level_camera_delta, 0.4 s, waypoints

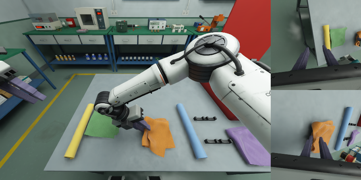R 50 454 184, 58 81 0, 81 -58 0, 24. L -444 318 260, 37 93 0, 93 -37 0, 51. Base. Head 0 45. Camera 1303, 0 71 71, 100 0 0

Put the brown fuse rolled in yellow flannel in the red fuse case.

R480470500501500500500 L500500499 B500500500
